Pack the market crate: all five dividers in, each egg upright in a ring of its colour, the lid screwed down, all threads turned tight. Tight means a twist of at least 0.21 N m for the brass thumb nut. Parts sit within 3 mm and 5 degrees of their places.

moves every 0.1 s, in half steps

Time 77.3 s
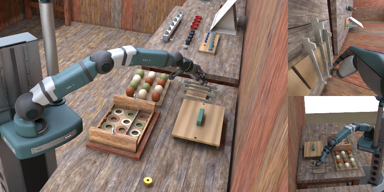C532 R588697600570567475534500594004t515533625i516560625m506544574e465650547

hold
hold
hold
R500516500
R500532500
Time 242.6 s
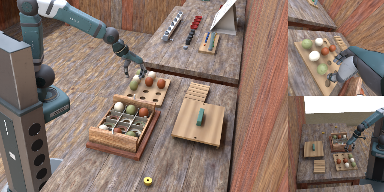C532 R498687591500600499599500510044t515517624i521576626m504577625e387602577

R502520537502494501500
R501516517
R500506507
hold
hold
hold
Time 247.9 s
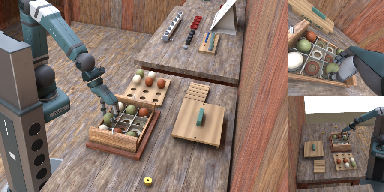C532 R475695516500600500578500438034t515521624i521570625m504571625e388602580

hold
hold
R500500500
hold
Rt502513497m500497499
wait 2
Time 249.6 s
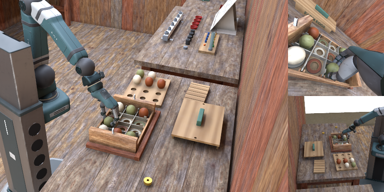C532 R475699516500600497580498440035t516521625i522571626m504571625e390602578

Rt500497500i500503500m500503500
hold
hold
R500498500i500502500
R500486500t500501500
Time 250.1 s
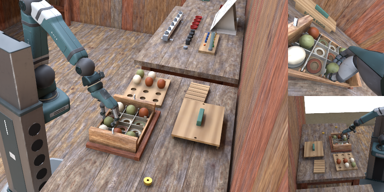C532 R475699516500600497580498440041t515518624i522574626m504574625e390602578

R500470500
R501452503
R506444509500498500500t500498500i499502500m500502500
R521454530500490500500
R538472554500482500500m500502500
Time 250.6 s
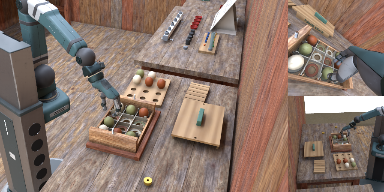C532 R477688519501600497582498443043t515518624i521576626m504576625e385602582

R553488576502476501500
R561498589503474499500
R565500594503474499500
R567500597503472499500
R568502600503472499500
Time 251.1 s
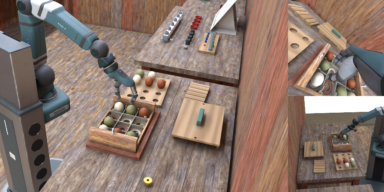C532 R492686540501600498593499464044t515517624i521577626m504577625e387602579

R568502600503474499500
R565502601503476499500
R565502601503476499500
R565500601503478499500
R567500602503478499500
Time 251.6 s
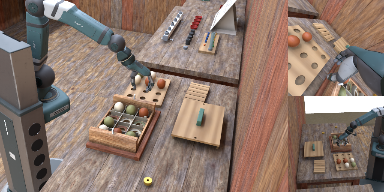C532 R509686565500600500599500486044t515517624i521577626m504577625e398602577

R565502601503480499500
R563502600503480499500
R563502600503482499500
R565502598503484499500
R560502590503486499500
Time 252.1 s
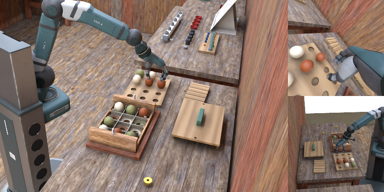C532 R525686589499600502600501503044t515517624i521577626m504577625e413605579

R551504579503488499500
R533512555501492498500
R516520530501496498500
R507514512
R501508506
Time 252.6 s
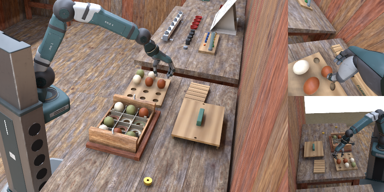C532 R533689601499600503600500510044t515517624i521577626m504577625e422608582

hold
hold
hold
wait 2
R498514499
R498528499
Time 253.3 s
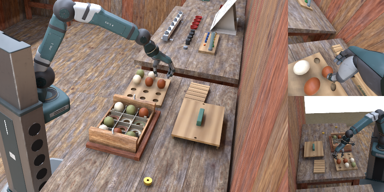C532 R533690602500600503600500510044t515517624i521577626m504577625e423608582

R501536498
R500536500
R498530499
R500520500
R500512500
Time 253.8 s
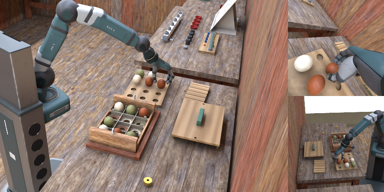C532 R533699601500600503600500510044t515517624i521577626m504577625e425609582

hold
hold
Rt500506500i500494500m500495500
hold
R500500500i500494500m500495500
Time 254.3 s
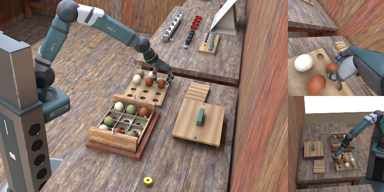C532 R533699601500600503600500510037t515521625i521573626m504573626e426609582

Rt499500500i500499500m500495500
Rt500502499i500497499m500499499
Rt500507499i500494499m500499499
Rt501512498i500492498m500498499
hold
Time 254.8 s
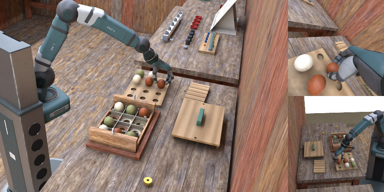C532 R533699601500600503600500510035t515521624i521571625m504571625e426609582

R500496500t501511498m500496499
R500478500t501511498i500492499
R499456497
R494440491
R492436483500504500500t501513497i499491498
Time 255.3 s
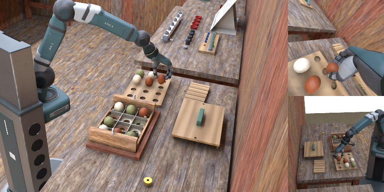C532 R532690600500600503600500509034t515522624i521571626m504571625e422608582

R485438468500506500500
R476446453500508500500
R466460432500514500500
R456474411500518500500
R452486399500520500500
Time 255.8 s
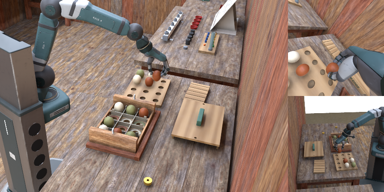C532 R524679583501600503600499497034t515522624i521571626m504571625e411604578

R450496397499522502500
R450500395499524502500
R451500393499524502500
R450500395499524502500
R449500392500526500500
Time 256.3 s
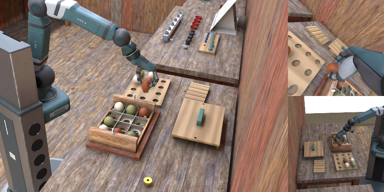C532 R511678557501600504597500475034t515522624i521571626m504571625e399602576

R449500392500526500500
R448500391499526502500
R448500391499526502500
R448502391498528499500
R448504391498528499500
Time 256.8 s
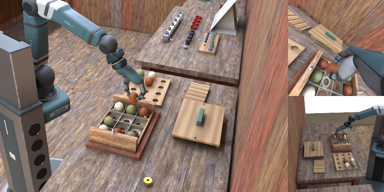C532 R498679530502600503588500452034t515522624i521571626m504571625e393602576

R448510394499526502500
R456526411499522502500
R464542431499518502500
R476556453499512502500
R487562470
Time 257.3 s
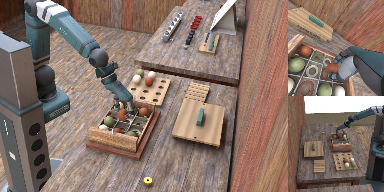C532 R489688513502600503579501438034t515522624i521571626m504571625e396602574

R493554486498502499500
R496540492
R498520496
hold
hold
R498498499500500500500
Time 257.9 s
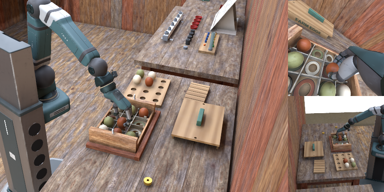C532 R489695511502600502578500438034t515522624i521571626m504571625e399602571

hold
R500500500
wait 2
R499508502498498499500
R499514502496496499500
R499514502
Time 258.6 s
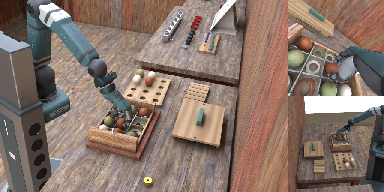C532 R488697511502600501579499439034t515522624i521571626m504571625e399602571

R500512500
R500508500
R500504500t500509499i500493499m501498500
Rt500503500i500498500m500499500
Rt500499500i500501500m500501500
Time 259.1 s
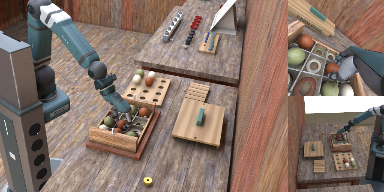C532 R488699511502600500580498439035t515522624i521572626m504571625e400603571

Rt500497500i500503500m500503500
hold
hold
Ri500502500
Ri500501500
R500498500
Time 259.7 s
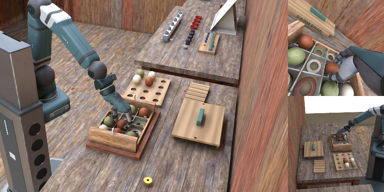C532 R488699511502600500580498439041t515519624i521576626m504574625e400603571

R500486500
R500472500i500499500
R501456503i500499499
R502446508500498500500t500498500i500501499m500502500
R511452531500492500500
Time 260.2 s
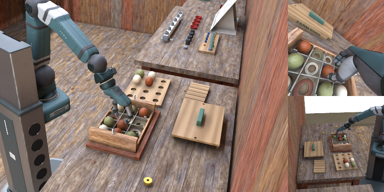C532 R489690512503600500580498440041t515518624i521575625m504575625e396602573

R519470558500484500500
R527486583500478500500
R531496598500474500500
R534500604502474501500
R536502608502472501500
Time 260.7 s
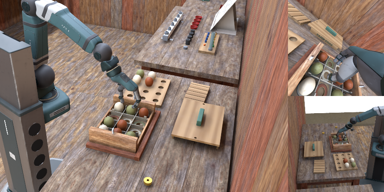C532 R495686533502600500590498456044t515517624i521576625m504576626e392602577

R536500608502472501500
R535500610500472500500
R534500611500472500500
R534502611502472501500
R534502611502472501500
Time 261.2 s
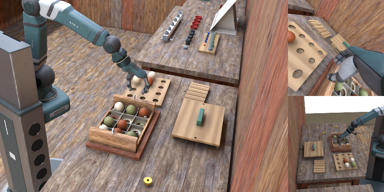C532 R503686560501600500598499481044t515517624i521576625m504576626e393602577

R536502613500472500500
R536500613500472500500
R533500613502474501500
R534502611502476501500
R532502610500476500500
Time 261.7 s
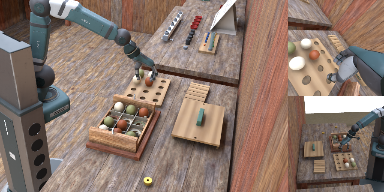C532 R512686587500600500600500505044t515517624i521576625m504576626e401602578

R529502601500478500500
R523504588501482498500
R516512559501488498500
R508520532
R503514514
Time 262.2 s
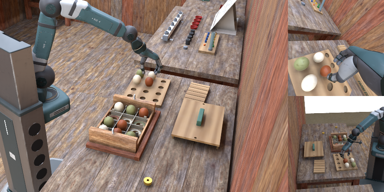C532 R518688605500600500598500519044t515517624i521576625m504576626e409604581

hold
R499502502
hold
hold
hold
hold
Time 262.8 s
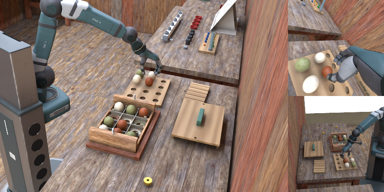C532 R518689606500600500598500519044t515517624i521576625m504576626e409604581

R500514500
R500530500
R500538500
R498536499
R498530499
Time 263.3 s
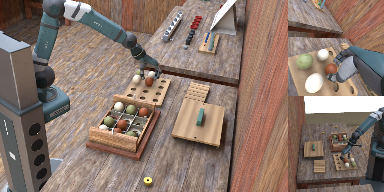C532 R517697606500600500598500519044t515517624i521576625m504576626e412605582

R500522500
R500512500
R500504500
hold
Rt500506500i500496500m500495500
hold
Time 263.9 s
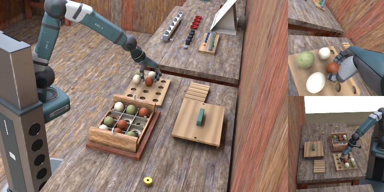C532 R517699606500600500598500519042t515518625i521576625m504575626e413605582

Ri500496500m500495500
Rt500500499i500496501m500499500
Rt500502499i500499500m500499499
Rt500507499i500497499m500497499
Rt501512499i500495499m500496499
Rt501509499i500496499m500497499
R500496500m500496499
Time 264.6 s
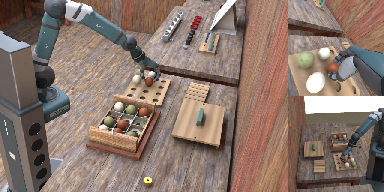C532 R517699606500600500598500519035t515522624i521572625m504572625e413605582

R500480500
R499460497
R496444492
R494438484500504500500
R487440470500506500500t500509498i499494499
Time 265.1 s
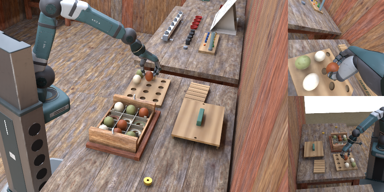C532 R517689604500600500598500517034t516522624i521572625m504572625e408604581

R477448456499510502500t500511498m501495499
R465464434499514502500i500493499
R457478414500518500500t500512498
R453490404500522500500
R453496401500524500500
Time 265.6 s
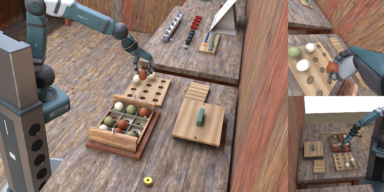C532 R507680586500600500600500503034t515523624i522572625m504572626e394602578

R452500399499524502500
R452500399499524502500
R450500397499526502500
R450500397500528500500
R450500397500528500500
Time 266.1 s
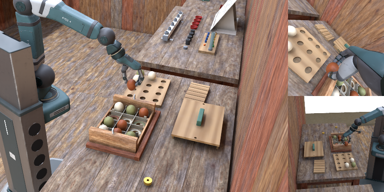C532 R495680561500600501598500480034t515523625i522572625m504572626e382602579

R449502396499530502500
R449502396499530502500
R450508397497530501500
R456522411497526501500
R464538428499520502500
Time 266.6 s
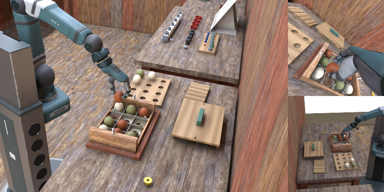C532 R482682537500600501589500455034t515523625i522572625m504572626e379603583

R475550450499514502500
R485556468
R492550483498504499500
R496538492
R497520498500500500500
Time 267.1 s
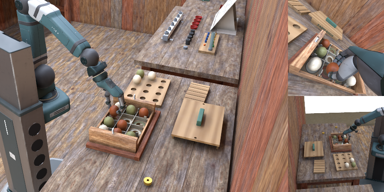C532 R479695530500600500586500449034t515523625i522572625m504572626e384602581

hold
hold
hold
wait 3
R500504500498498499500
R502508501496496499500
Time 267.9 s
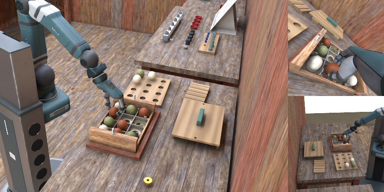C532 R479696530500600499586500450034t515523625i522572625m504572626e385602581

R501512503497496501500
R499512502497496501500
R499510502
R500508500
R500506500
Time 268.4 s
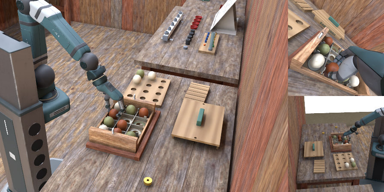C532 R479699530500600497588499452034t515523625i522572625m504572626e386602580

Rt501509498i499495499m500496499
Rt500503500i500498500m500499500
Rt500499500i500501500m500501500
Rt500497500i500503500m500503500
Rt500497500i500504500m500504500
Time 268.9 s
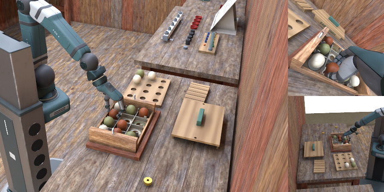C532 R479699530500600498588499452038t515520625i522574625m504574626e386602580

hold
Rt500498500i500499500m500501500
Ri500499500
R500498500
R500486500
R500472500
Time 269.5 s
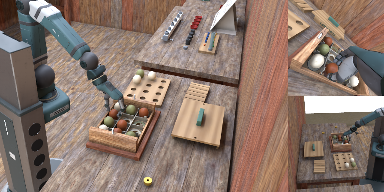C532 R479697530500600498588499452042t515518625i522575625m504576626e385602581

R500452500
R505438503500498500500
R518440519500494500500
R537452539503488499500t500499500i500502500m500501500
R557474559503484499500
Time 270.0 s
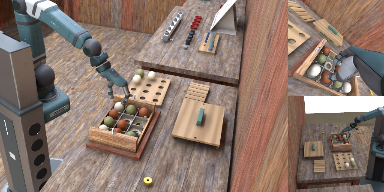C532 R484683535500600498590499457043t515518625i522576625m504576626e381603583

R572492576504478498500
R573500589506478499500
R568500596506478499500
R558500604506478499500
R550502610506478499500
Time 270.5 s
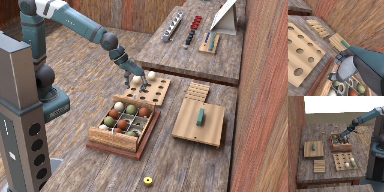C532 R501683559500600502597500476044t515518625i522577625m504577626e389602578

R537502614506478499500
R528502617506478499500
R516502621506478499500
R506500621506478499500
R494500621506478499500
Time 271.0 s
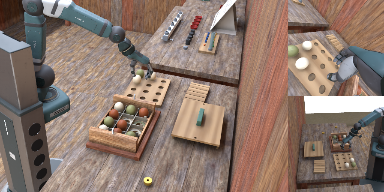C532 R505683588500600506600500497044t515518625i522577625m504577626e393602578

R486504618504478501500
R484512607504480501500
R485522588504484501500
R490530555503490499500
R494532527
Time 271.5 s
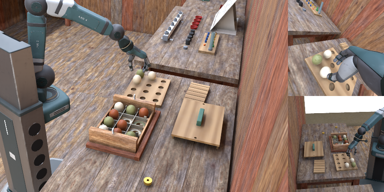C532 R502688608498600509599501511044t515518625i522577625m504577626e395602578

R498520511
R499508504
hold
hold
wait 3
R499514502
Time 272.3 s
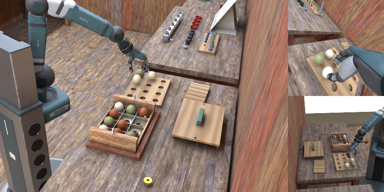C532 R502689609499600509599500511044t515518625i522577625m504577626e396602579

R499530502
R499538502
R500534500500500500500
R500528500
R500520500
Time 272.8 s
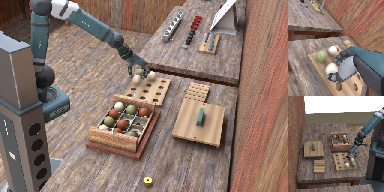C532 R502698609498600509599501511044t515518625i522577625m504577626e400602580

R500512500
hold
R500502500
Rt500506500i500495500m500494500
hold
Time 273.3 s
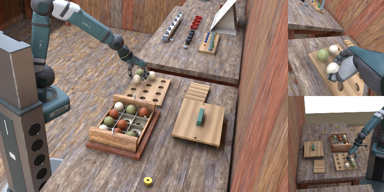C532 R502699609498600509599501511042t515518625i522576625m504576626e401602580

Rt500506500i500495500m500494500
Rt500501499i500499500m500498499
Rt500506499i499497500m500497499
Rt500510498i499494499m500496498
R500496500t501514497i499492498m500495498
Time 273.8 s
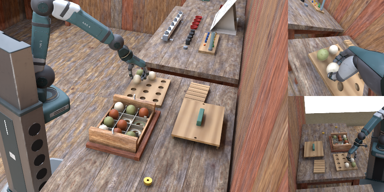C532 R502699609498600509599501511036t515521625i521572626m504572626e401602580

R500478500
R499458497m500495499
R500444493500502500500
R501438488t500512498
R499438480500504500500
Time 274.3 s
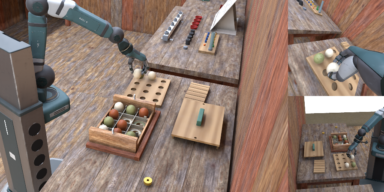C532 R502689608499600509600501510034t516522624i521572625m504572626e395602578

R495442468500508500500
R494446448500514500500
R493454428500518500500
R490468410499522502500
R489484397499526502500
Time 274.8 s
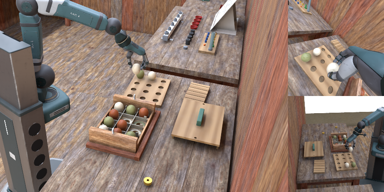C532 R500676593500600510600501497034t515522625i521572625m504572626e386602577

R488494391500528500500
R488498389498528499500
R487500386497528501500
R487502386499528502500
R488502384499530502500
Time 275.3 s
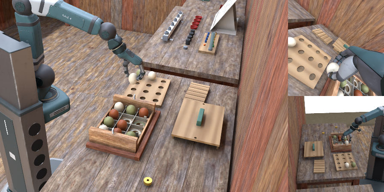C532 R497675566502599510596501471034t515522625i521572625m504572626e382602579

R486500383498530499500
R485502385498528499500
R484506386497526501500t499512498i500493499
R487518393499524502500
R488532403500522500500
